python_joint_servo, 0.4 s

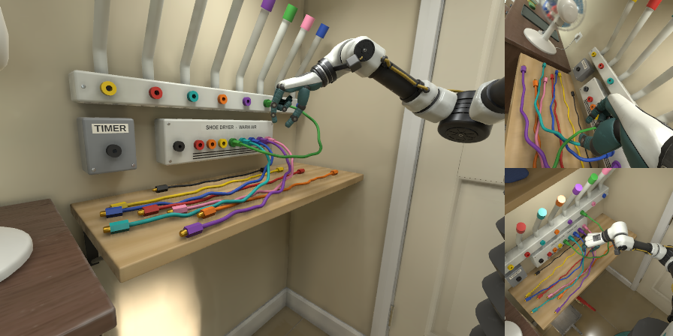R joints 23 62 120 66 -65 -5, 526 -362 975, 31 0 -95, 82 51 26, 11, tips 15 28 124, 15 66 125, 6 43 74, -10 41 66, -21 39 59. Torso joints 255. Base. Camera 326 258 979, 41 -89 -20, -91 -42 3
arm.servo_j([0.394, 1.075, 2.093, 1.159, -1.142, -0.084])
arm.gripper.move(0.011)
arm.move_thumb(0.015, 0.028, 0.124)
arm.move_index(0.015, 0.066, 0.125)
arm.move_middle(0.006, 0.043, 0.074)
arm.move_ring(-0.010, 0.041, 0.066)
arm.move_little(-0.021, 0.039, 0.059)
torso.move(0.255)
base.move(0.000, 0.000, 0.000)

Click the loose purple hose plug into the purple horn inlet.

arm.servo_j([0.387, 1.087, 2.084, 1.172, -1.127, -0.089])
arm.gripper.move(0.012)
arm.move_thumb(0.016, 0.028, 0.125)
arm.move_index(0.015, 0.065, 0.126)
arm.move_ring(-0.010, 0.041, 0.065)
arm.move_little(-0.021, 0.039, 0.060)
base.move(0.044, 0.092, 0.007)
